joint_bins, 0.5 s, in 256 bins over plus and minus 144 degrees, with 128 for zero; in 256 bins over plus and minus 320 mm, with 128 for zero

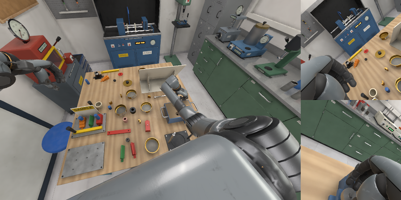R joints 20 18 -3 63 -12 -100 120, 503 -464 957, 1 1 -100, -51 -86 -2, 36, tips 17 20 124, 26 73 125, 6 72 124, -13 40 67. L joints 38 74 -21 129 67 -80 41, 546 217 1346, 1 0 -100, -97 26 -1, 26, tips 16 -25 124, 25 -68 124, 6 -68 125, -13 -40 67. Torso joints 902. Base. Head -22 54. Camera 118 -27 1647, 54 -22 -81, -38 -92 0

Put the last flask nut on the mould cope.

117 134 122 143 129 140 109 87 128 129 128 128 128 128 128 128 128 128 128 128 128 128 128 128 128 128 128 70 128 128 128 128 128 128 128 128 128 128 128 128 128 128 128 128 128 128
